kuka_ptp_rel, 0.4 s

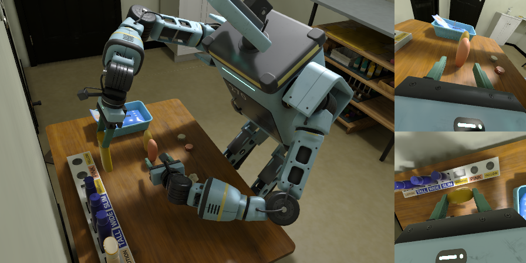R joints 143 13 -109 76 95 -74 69, 645 -65 924, 31 -4 -95, -13 -99 0, 56. L joints 70 25 -56 90 114 -53 105, 467 -44 763, -16 -96 -24, -99 17 0, 64. Torso joints 322. Base. Camera 899 719 1598, -48 -61 -62, -82 57 7

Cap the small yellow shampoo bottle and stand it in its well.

R: PTP_REL {A1 -7.25, A2 -6.94, A3 0.50, A4 -22.09, A5 0.98, A6 1.44, A7 -14.89}
R: GRIP(46.0)
L: PTP_REL {A1 0.06, A2 0.04, A3 -0.03, A4 0.14, A5 -0.06, A6 0.06, A7 0.14}
